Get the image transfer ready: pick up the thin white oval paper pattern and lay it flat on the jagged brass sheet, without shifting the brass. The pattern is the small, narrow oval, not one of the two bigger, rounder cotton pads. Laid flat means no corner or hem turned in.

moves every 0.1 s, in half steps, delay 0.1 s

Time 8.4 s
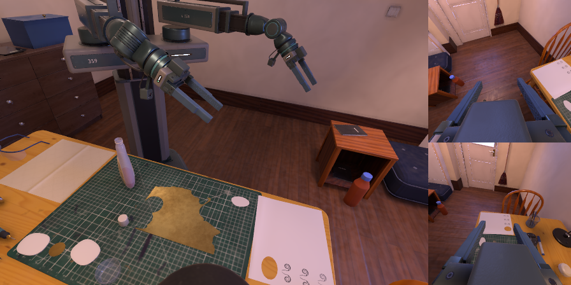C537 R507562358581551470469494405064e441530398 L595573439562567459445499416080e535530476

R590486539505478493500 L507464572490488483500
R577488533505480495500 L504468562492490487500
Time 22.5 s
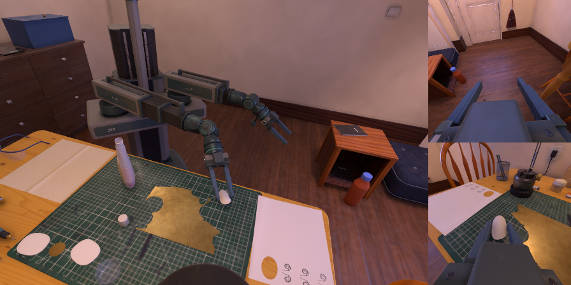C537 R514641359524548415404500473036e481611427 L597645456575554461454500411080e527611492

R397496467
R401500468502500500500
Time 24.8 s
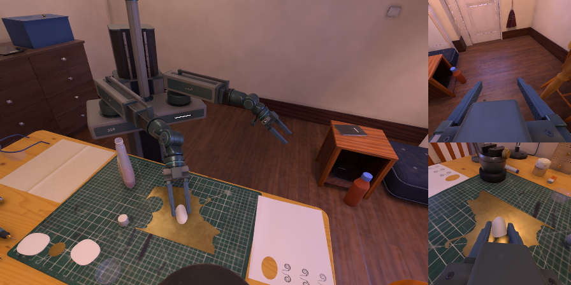C537 R482649348521561424404500473036e452611414 L597645456575554461454500411080e527611492

hold
hold
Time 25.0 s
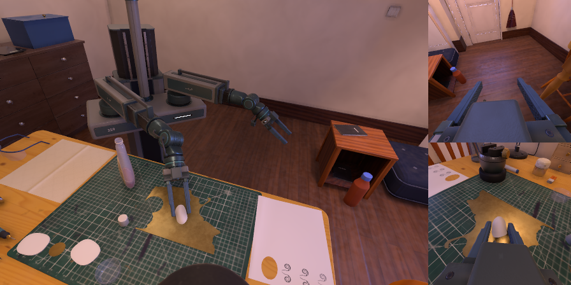C537 R482649348521561424404500473044e452611414 L597645456575554461454500411080e527611492

hold
R500496502500500500512
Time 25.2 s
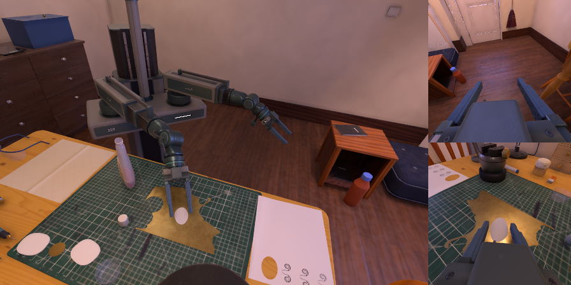C537 R482649348521561424404500473048e452611414 L597645456575554461454500411080e527611492

hold
R498496502498500500503
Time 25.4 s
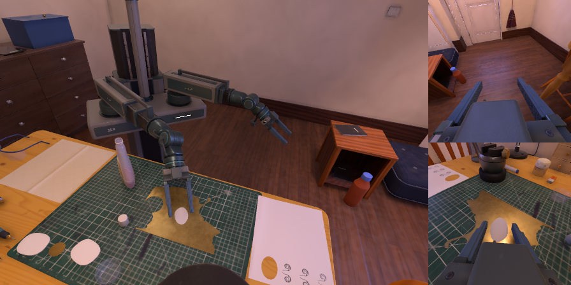C537 R482649348521561424404500473060e452611415 L597645456575554461454500411080e527611492

R498488502496500499500
R499478504490500497504
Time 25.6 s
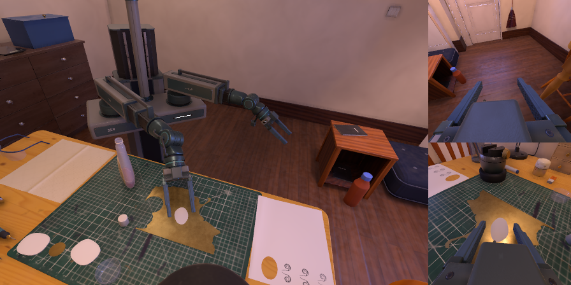C537 R482649348521561424404500473063e452611415 L597645456575554461454500411080e527611492

R495468509485500496500
R494462513481498494503
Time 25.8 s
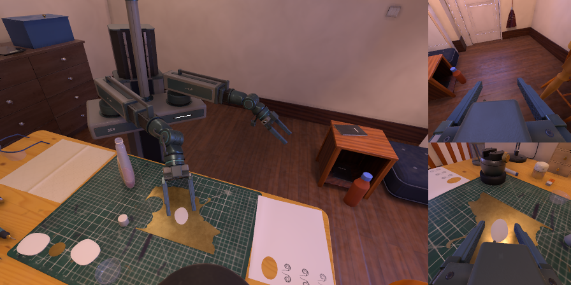C537 R482647349522558421404500473067e452611416 L597645456575554461454500411080e527611492

R492460519481498494500
R493462525481498494503
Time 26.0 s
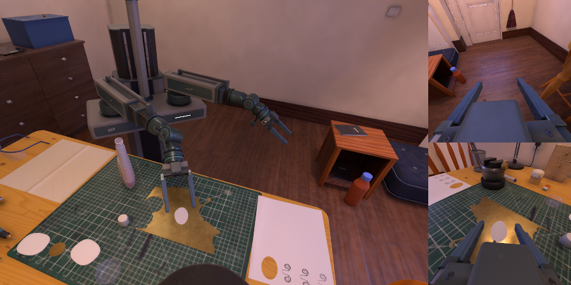C537 R482644350523552418404500473070e450611419 L597645456575554461454500411080e527611492

R491466527485498494500
R489472528487498496504
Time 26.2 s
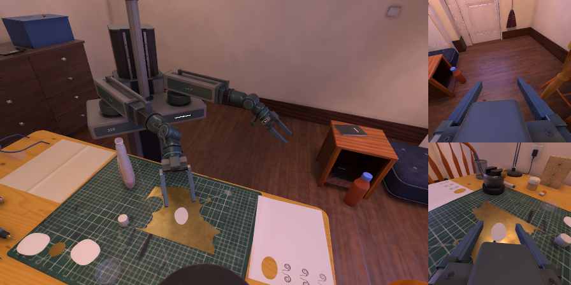C537 R481640352525546415404500472073e448611424 L597645456575554461454500411080e527611492

R491478527490498497500
R493484525494500499503
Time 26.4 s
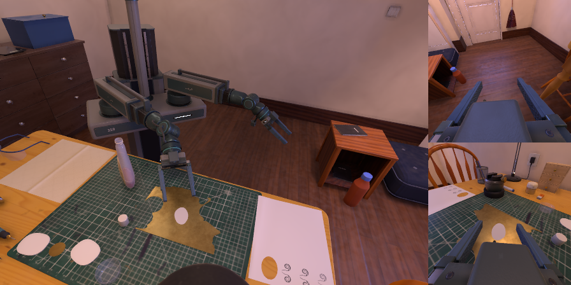C537 R480637355526542413404500471077e446611428 L597645456575554461454500411080e527611492

R494490519496500499500
R494492513
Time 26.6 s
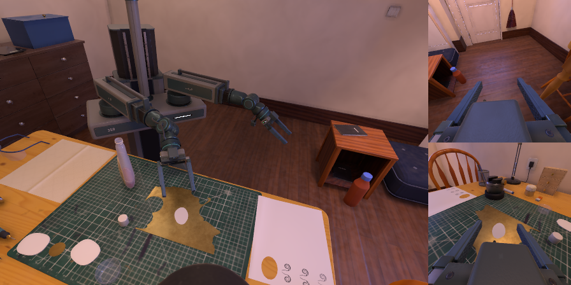C537 R480635358526539412404500471080e445611431 L597645456575554461454500411080e527611492

hold
hold
